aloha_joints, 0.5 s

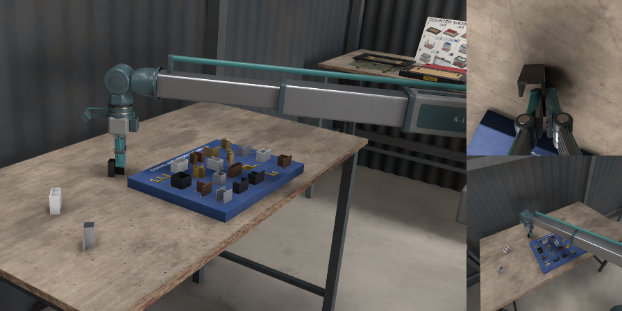R joints -27 91 290 290 0 -91 -5, 977 469 890, 0 0 -100, 53 -85 0, 2. Torso joints 607. Base. Camera -9 1518 1465, 48 -80 -36, -84 -54 6
[-0.468, 1.590, 0.290, 0.290, -0.001, -1.591, -0.086, 0.02, 0.607, 0.000, 0.000, 0.000]

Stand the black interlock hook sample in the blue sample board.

[-0.468, 1.613, 0.285, 0.285, -0.001, -1.615, -0.132, 0.00, 0.608, 0.000, 0.000, 0.000]
